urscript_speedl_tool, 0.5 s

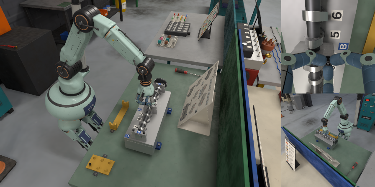R 12 769 783, 0 100 0, -70 0 71, 8, tips 0 -12 133, 10 6 133, -10 6 133. Base. Camera 945, -1 66 75, 100 2 0

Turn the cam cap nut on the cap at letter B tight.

speedl(in_tool([-0.001, 0.001, 0.000, 0.01, 0.00, 0.60]), a=5)
rq_move(255)
set_thumb([0.000, 0.020, -0.019])
set_index([-0.031, -0.018, -0.029])
set_middle([0.029, -0.016, -0.029])
set_base([0.000, 0.000, 0.000])
